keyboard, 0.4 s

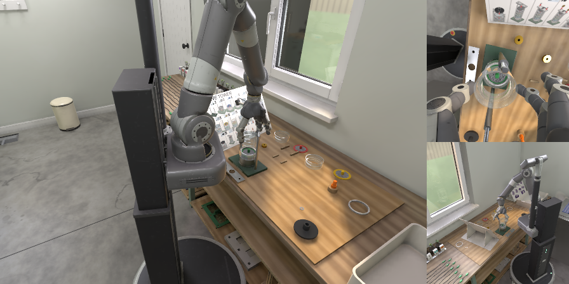R 172 601 1017, -1 100 -1, 77 1 64, 80, tips 0 -57 176, 30 95 176, 0 47 178, -30 95 176. Base. Camera 780, 0 53 85, 100 0 0

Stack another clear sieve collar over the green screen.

> a1 f27 x15
